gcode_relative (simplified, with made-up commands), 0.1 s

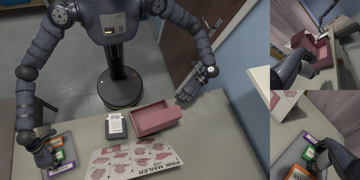R 626 -473 857, 0 0 -100, 99 17 0, 49, tips 15 13 124, 21 78 126, 4 78 125, -13 77 122, -28 74 109. L 491 296 943, 14 -35 -93, -35 86 -37, 25, tips 15 -27 124, 21 -67 125, 4 -67 125, -12 -67 121, -27 -69 109. Base. Camera 699 -70 1739, -37 14 -92, 27 96 4

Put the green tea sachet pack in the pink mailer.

T1 G91 G1 X0.3 Y0.2 Z7.4 A0.0 B0.0 C0.0 S34.6
T2 G91 G1 X0.0 Y0.0 Z0.0 A0.0 B0.0 C0.0 S24.9
